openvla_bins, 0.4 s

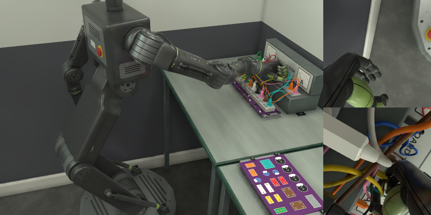R 590 -131 1544, 79 49 -38, 60 -43 68, 1, tips 17 35 107, 18 57 109, 6 46 63, -10 43 56, -22 42 50. L -474 242 1862, -43 89 -15, -7 -20 -98, 36, tips 15 -21 124, 21 -72 126, 4 -73 125, -12 -73 122, -27 -75 109. Base. Camera 1668, -1 -83 -55

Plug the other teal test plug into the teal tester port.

128 129 129 128 128 128 0 128 128 128 128 128 129 128 128 128 128 128 128 128 128 128 128 128 128 128 128 128 97 128 128 128 128 128 128 128 128 128 128 128 128 128 128 128 128 128 128
